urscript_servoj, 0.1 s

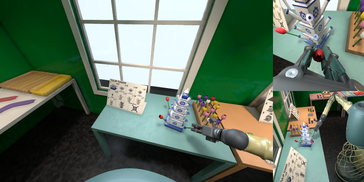R joints 130 75 27 138 -140 -33 85, 592 -275 188, 59 35 -73, 14 -93 -34, 27. Torso joints 650. Base. Camera 133 22 792, 76 21 -61, 27 -96 0
servoj([2.2652, 1.3069, 0.4756, 2.4117, -2.4377, -0.5813, 1.4787])
rq_move(193)
set_torso([0.650])
set_base([0.000, 0.000, 0.0000])

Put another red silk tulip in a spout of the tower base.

servoj([2.1801, 1.2685, 0.5225, 2.3875, -2.5118, -0.5681, 1.5537])
rq_move(199)
set_base([0.000, 0.000, -0.0002])
